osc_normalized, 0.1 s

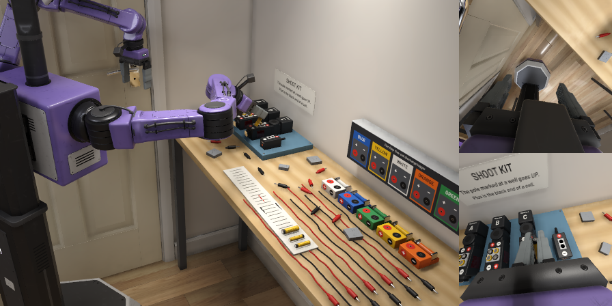R 671 -362 127, 71 -40 -58, -50 -87 -1, 13. L 440 20 226, 0 0 -100, 0 -100 0, 94. Base. Camera -684 -1182 823, 72 51 -48, 58 -81 1

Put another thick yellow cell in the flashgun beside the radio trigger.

[0.018, 0.031, -0.009, -0.037, -0.064, 0.006, 1.00, 0.000, 0.000, 0.000, 0.000, 0.000, 0.000, -1.00, 0.000, 0.000, 0.000]
